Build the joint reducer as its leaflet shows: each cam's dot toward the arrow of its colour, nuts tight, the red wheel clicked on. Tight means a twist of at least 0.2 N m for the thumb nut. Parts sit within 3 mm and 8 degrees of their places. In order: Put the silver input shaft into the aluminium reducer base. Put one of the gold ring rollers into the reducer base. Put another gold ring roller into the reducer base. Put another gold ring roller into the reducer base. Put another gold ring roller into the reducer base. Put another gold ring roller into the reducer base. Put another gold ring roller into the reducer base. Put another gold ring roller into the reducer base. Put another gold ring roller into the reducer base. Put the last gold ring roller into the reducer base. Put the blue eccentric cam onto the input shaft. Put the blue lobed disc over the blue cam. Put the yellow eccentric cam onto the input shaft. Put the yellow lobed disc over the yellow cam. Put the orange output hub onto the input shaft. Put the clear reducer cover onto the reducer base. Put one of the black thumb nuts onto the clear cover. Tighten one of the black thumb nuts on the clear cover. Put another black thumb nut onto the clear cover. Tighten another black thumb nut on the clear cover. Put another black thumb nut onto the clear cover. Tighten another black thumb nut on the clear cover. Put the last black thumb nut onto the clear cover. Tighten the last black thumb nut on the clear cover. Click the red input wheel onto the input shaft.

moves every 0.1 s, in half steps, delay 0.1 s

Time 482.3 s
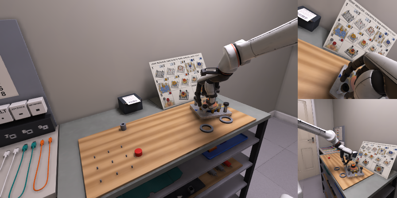C525 R560592421499600499481501598002t502550676i541584678m509563599r486558588l469557580e596496294

Rt508509499i494491498
Rt508505500i496495499
Rt508504499i496497498
Rt510503499i496497498
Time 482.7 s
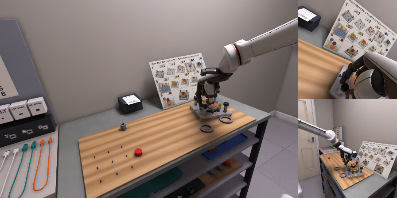C525 R561592421499600499481501598000t505553677i537580678m509563599r486558588l469557580e596496294

Rt511503499i494497498
Rt512504498i493497498
Rt513505498i492496498
Rt513507497i493495497
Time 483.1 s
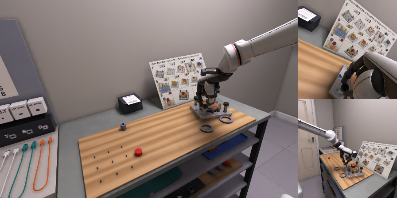C525 R561592421499600499481501598005t512548677i530585678m509563599r486558588l469557580e596496294

Rt512508498i494494498
hold
Rt505499500i497502500
Rt503496500i499505500
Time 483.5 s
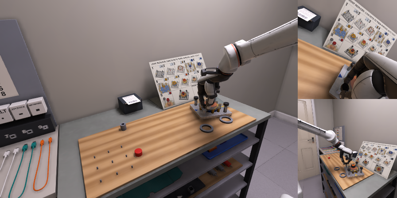C525 R561592421499600499481500598009t521545677i522588678m509563599r486558588l469557580e596496294

Rt501496500
Rt494498500i506503500
Rt486502500i513498500
Rt481507500i517493500
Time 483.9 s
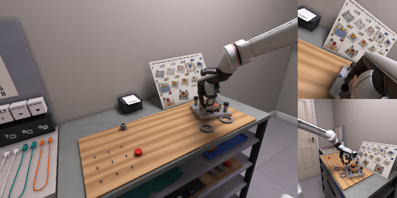C525 R560592421499600499481501598015t519541677i525592678m509563599r486558588l469557580e596496294

Rt485510499i513491499
Rt494510499i505491499
Rt503510499i498491499
Rt508509499i495491498
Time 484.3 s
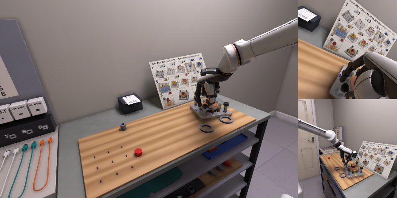C525 R560592421499600499481501598000t503552676i540582677m509563599r486558588l469557580e596496294

Rt509506500i496494499
Rt508505500i496496499
Rt509504499i496497498
Rt510504499i494497498
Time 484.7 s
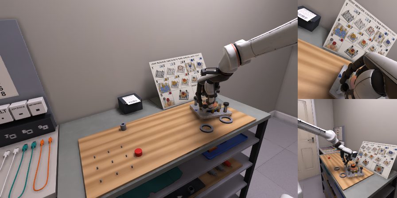C525 R561592421499600499481501598000t506552677i536581678m509563599r486558588l469557580e596496294

Rt512504498i493497497
Rt513504498i492496498
Rt513506498i492495498
Rt512508498i493494498
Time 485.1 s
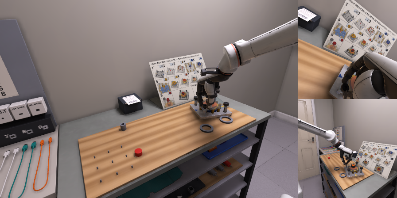C525 R561592421499600499481501598007t513547677i528586678m509563599r486558588l469557580e596496294

Rt510509498
Rt506500499i498501500
Rt503497499i499504500
Rt502496499i499505500
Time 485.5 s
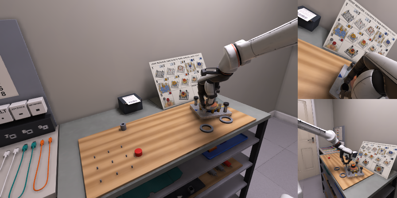C525 R561592421499600499481501598010t522545677i522588678m509563599r486558588l469557580e596496294

Rt497497500i503504500
Rt489500500i510501500
Rt482505500i516495500
Rt482509500i516491500
